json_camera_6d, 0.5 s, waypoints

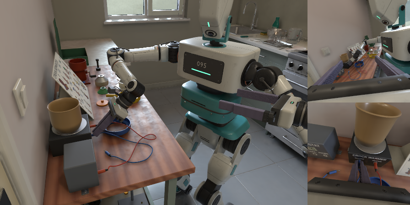R -250 129 937, -68 73 12, -34 -46 82, 7. L 241 -12 656, -76 -23 60, 64 -28 71, 128. Base. Camera 616, 1 -88 -48
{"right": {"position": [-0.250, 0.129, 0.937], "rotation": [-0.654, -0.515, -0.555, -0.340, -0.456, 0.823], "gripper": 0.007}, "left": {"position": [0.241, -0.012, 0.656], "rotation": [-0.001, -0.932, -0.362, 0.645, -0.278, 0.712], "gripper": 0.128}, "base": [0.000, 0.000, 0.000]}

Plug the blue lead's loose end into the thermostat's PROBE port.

{"right": {"position": [-0.242, 0.118, 0.933], "rotation": [-0.657, -0.513, -0.553, -0.336, -0.457, 0.824], "gripper": 0.022}, "left": {"position": [0.169, 0.023, 0.691], "rotation": [-0.217, -0.958, -0.187, 0.697, -0.286, 0.658], "gripper": 0.088}, "base": [0.000, 0.000, 0.000]}
